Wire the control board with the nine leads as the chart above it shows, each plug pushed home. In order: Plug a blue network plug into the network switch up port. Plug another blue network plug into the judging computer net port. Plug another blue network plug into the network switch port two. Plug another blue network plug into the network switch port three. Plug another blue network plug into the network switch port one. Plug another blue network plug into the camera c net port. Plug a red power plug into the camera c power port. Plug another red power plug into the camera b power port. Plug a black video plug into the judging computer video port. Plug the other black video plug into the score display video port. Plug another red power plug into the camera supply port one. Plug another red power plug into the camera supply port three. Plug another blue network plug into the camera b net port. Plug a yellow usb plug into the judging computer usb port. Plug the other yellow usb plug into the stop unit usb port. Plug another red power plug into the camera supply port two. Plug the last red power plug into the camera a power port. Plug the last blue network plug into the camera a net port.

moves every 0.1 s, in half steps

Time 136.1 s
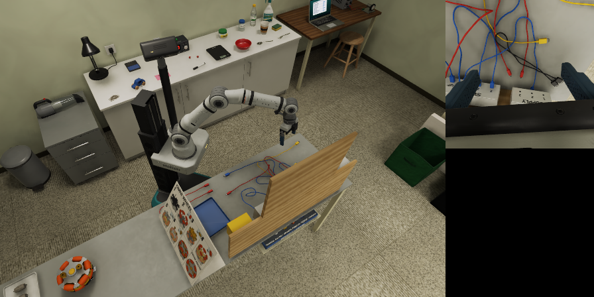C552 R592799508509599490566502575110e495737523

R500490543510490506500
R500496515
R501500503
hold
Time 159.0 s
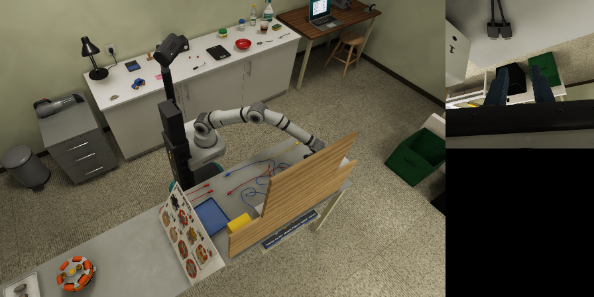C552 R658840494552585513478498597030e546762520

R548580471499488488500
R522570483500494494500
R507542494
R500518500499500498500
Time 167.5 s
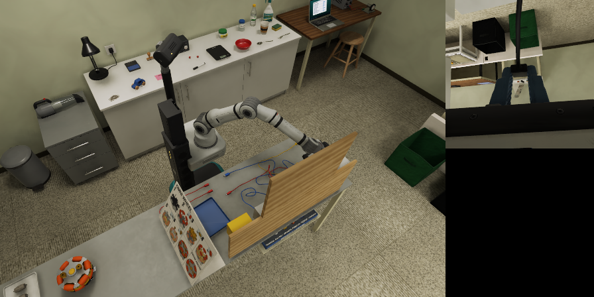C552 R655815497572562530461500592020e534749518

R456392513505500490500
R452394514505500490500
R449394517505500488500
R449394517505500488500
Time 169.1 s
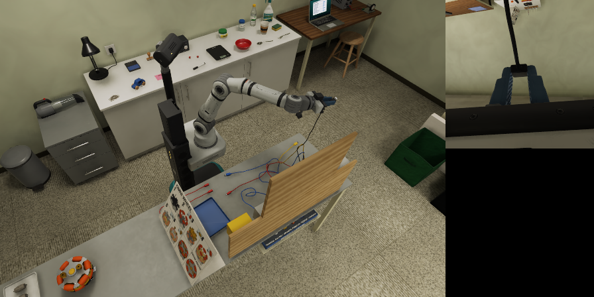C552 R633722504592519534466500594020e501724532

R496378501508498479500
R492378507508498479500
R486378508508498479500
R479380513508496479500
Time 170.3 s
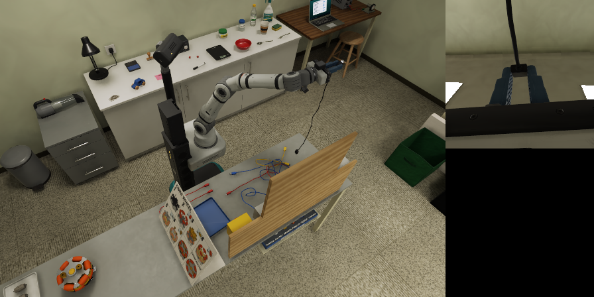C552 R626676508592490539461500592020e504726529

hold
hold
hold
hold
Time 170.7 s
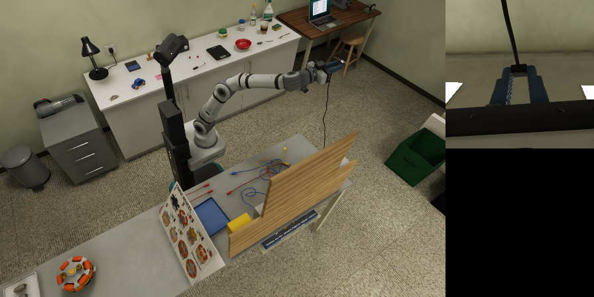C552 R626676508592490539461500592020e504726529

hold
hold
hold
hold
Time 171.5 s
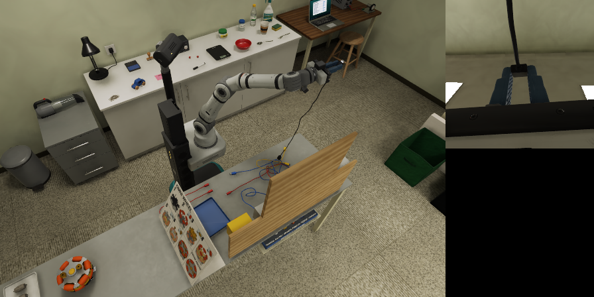C552 R626676508592490539461500592020e504726529

hold
hold
hold
hold
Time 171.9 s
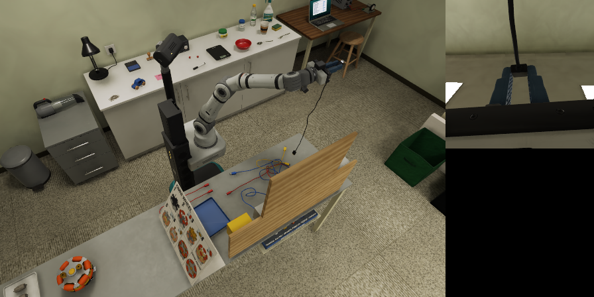C552 R626676508592490539461500592020e504726529

hold
hold
hold
hold
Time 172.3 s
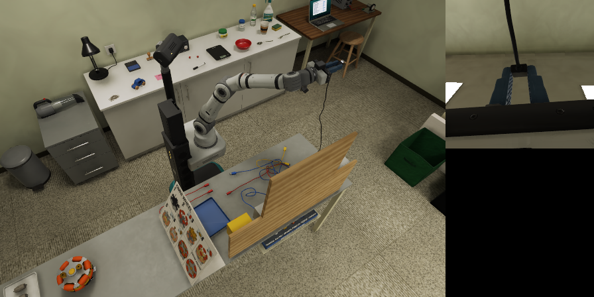C552 R626676508592490539461500592020e504726529

hold
hold
hold
hold
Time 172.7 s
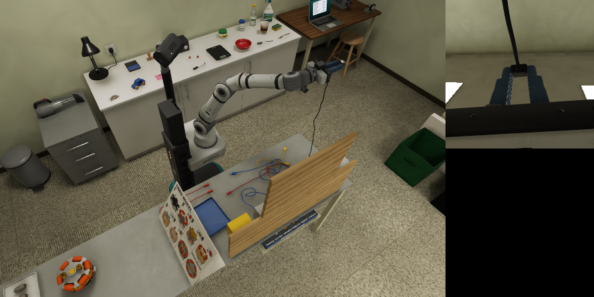C552 R626676508592490539461500592020e504726529

hold
hold
hold
hold
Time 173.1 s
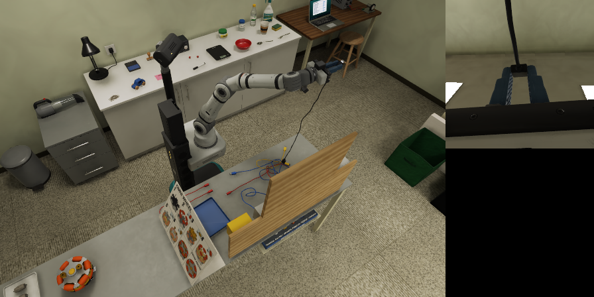C552 R626676508592490539461500592020e504726529

hold
hold
hold
hold
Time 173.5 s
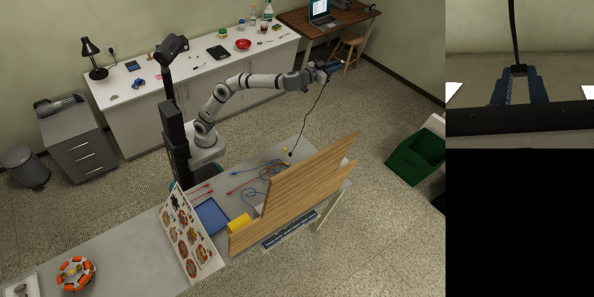C552 R626676508592490539461500592020e504726529

hold
hold
hold
hold
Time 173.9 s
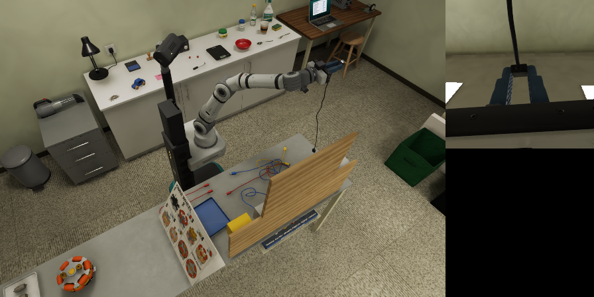C552 R626676508592490539461500592020e504726529

hold
hold
hold
hold
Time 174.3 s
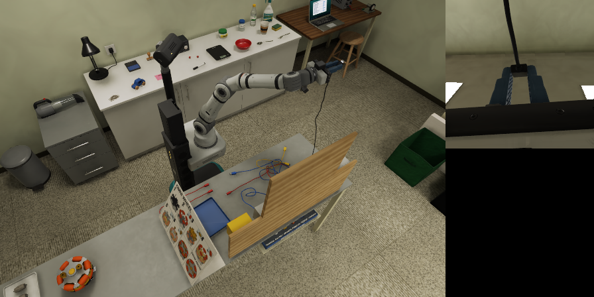C552 R626676508592490539461500592020e504726529

hold
hold
hold
hold
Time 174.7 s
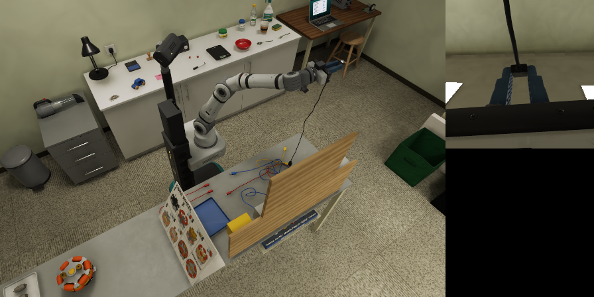C552 R626676508592490539461500592020e504726529

hold
hold
hold
hold
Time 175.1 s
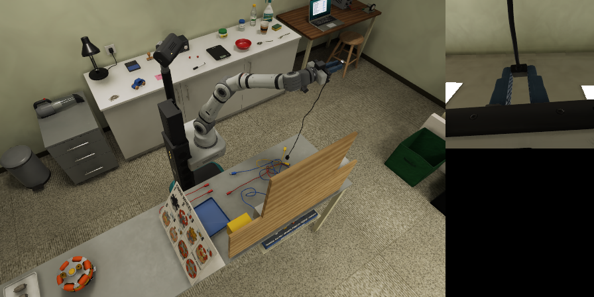C552 R626676508592490539461500592020e504726529

hold
hold
hold
hold
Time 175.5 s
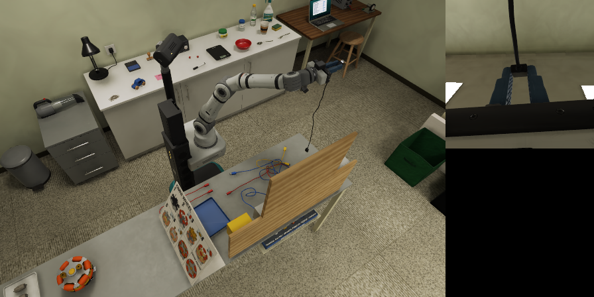C552 R626676508592490539461500592020e504726529

hold
hold
hold
hold
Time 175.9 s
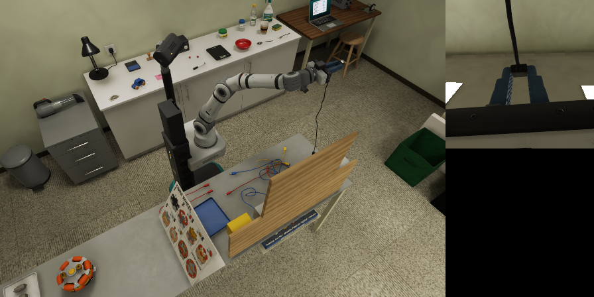C552 R626676508592490539461500592020e504726529

hold
hold
hold
hold
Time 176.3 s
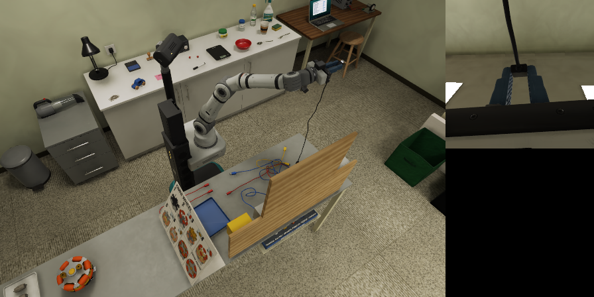C552 R626676508592490539461500592020e504726529

hold
hold
hold
hold
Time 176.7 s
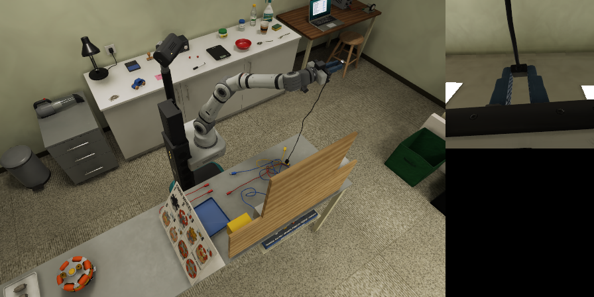C552 R626676508592490539461500592020e504726529

hold
hold
hold
hold
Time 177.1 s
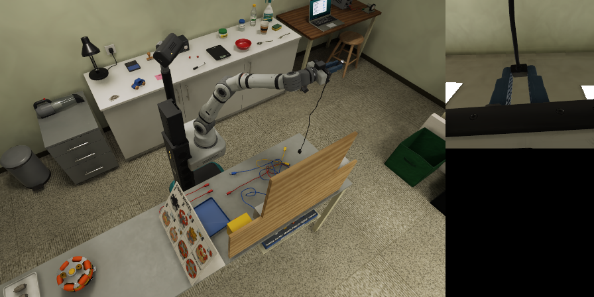C552 R626676508592490539461500592020e504726529

hold
hold
hold
hold
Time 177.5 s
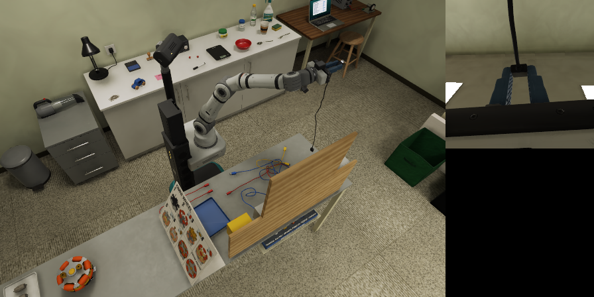C552 R626676508592490539461500592020e504726529

hold
hold
hold
hold
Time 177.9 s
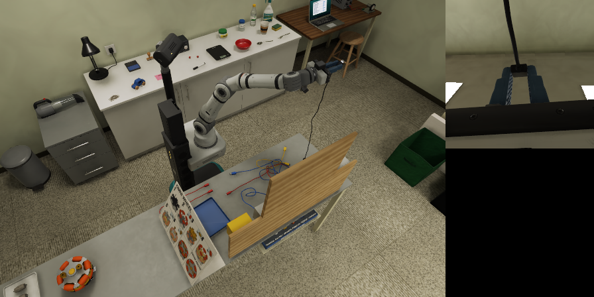C552 R626676508592490539461500592020e504726529

hold
hold
hold
hold
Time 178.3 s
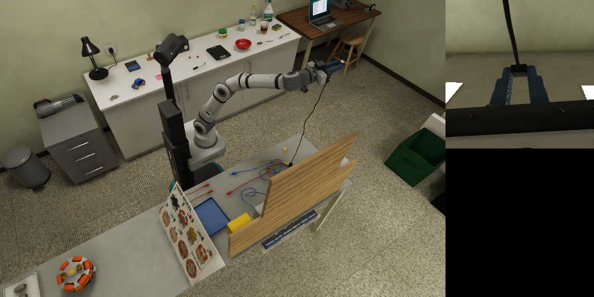C552 R626676508592490539461500592020e504726529

hold
hold
hold
hold
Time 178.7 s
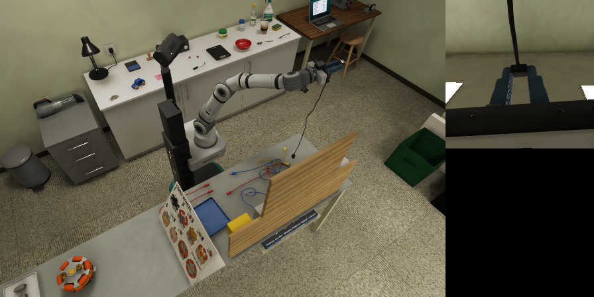C552 R626676508592490539461500592020e504726529

hold
hold
hold
hold
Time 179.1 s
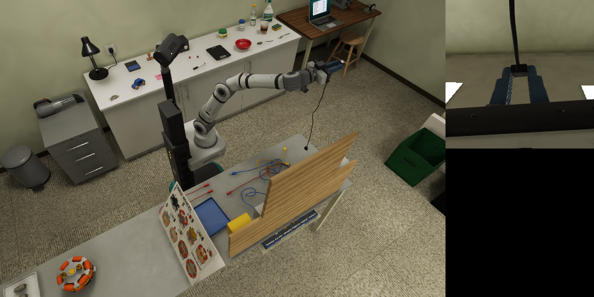C552 R626676508592490539461500592020e504726529

hold
hold
hold
hold
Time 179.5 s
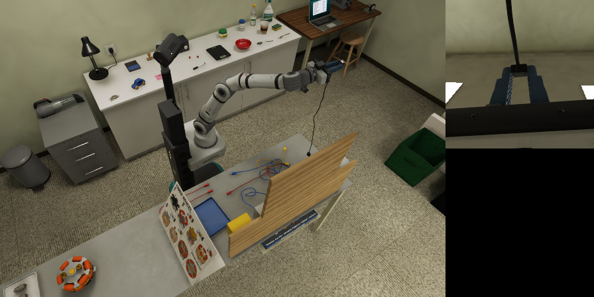C552 R626676508592490539461500592020e504726529

hold
hold
hold
R478496504497502505500
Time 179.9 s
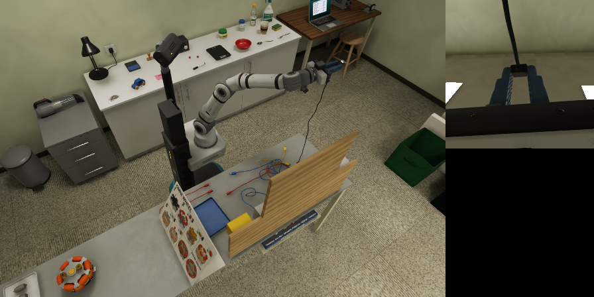C552 R626676508592490539461500592020e504726529

R454494505495502510500
R428490504493504512500
R420494497494504514500
R419500486494506514500
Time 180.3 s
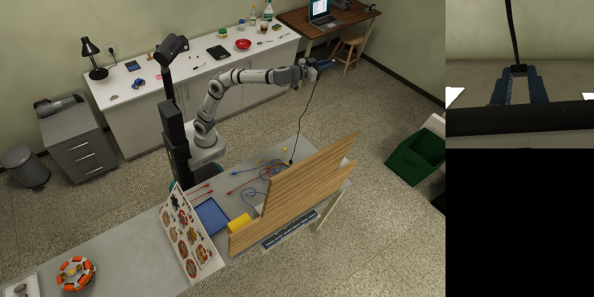C552 R614675508593499537463501593020e494721534

R419504478494506514500
R423504466497506509500
R425504459498504507500
R419500457497506505500
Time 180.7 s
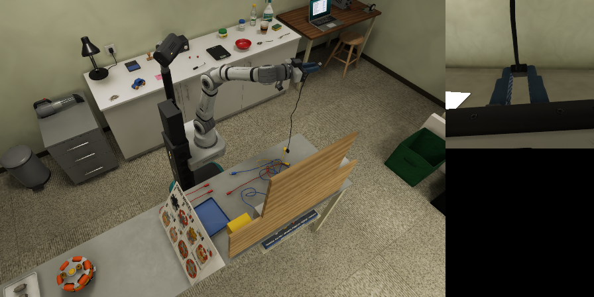C552 R598676502594506533467501594020e484719537

R403496460498508507500
R380492460500510513500
R363492453501510516500
R360494435504510513500
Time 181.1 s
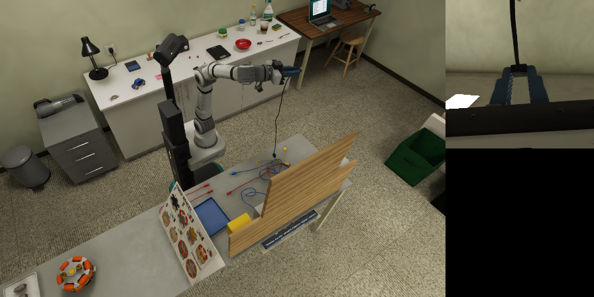C552 R575675493595514527473500596020e475717542

R365498417507508508500
R376502399508506500500
R385506386508504493500
R390506380508502485500
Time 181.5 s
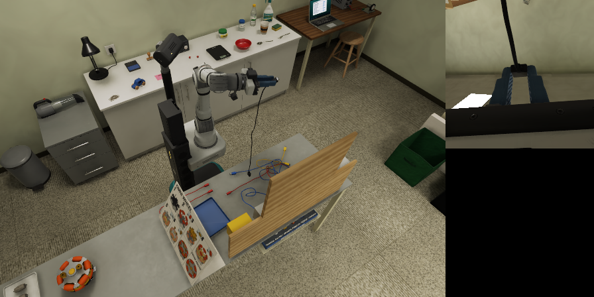C552 R549675475596514522478494597020e472718536

R392506382505502480500
R399504398501502477500
R409500418498502480500
R423498435497504482500
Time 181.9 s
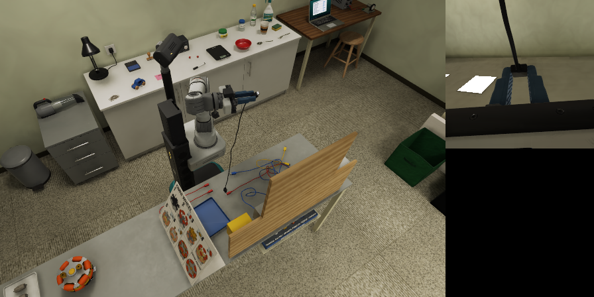C552 R528676454598500521479496598020e469721523

R436496438497504482500
R447496434498502478500
R455498426501502477500
R460502420503502476500
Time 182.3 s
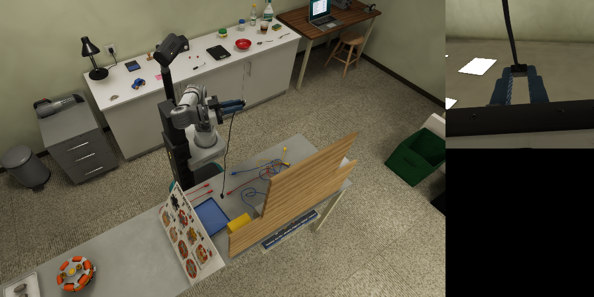C552 R516675441597487519480500598020e465725512

R463504423503502476500
R466506435504504478500
R470508448503504482500
R482504474501502489500
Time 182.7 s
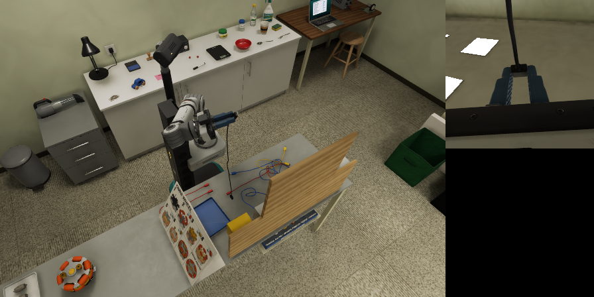C552 R509676427595472517482500598020e463730501

hold
hold
hold
hold
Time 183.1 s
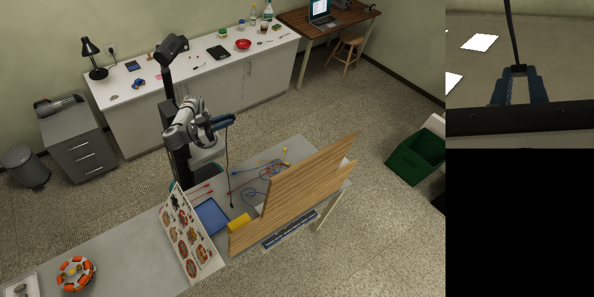C552 R508676426594471517482500598020e462731501

hold
R500500500
hold
hold
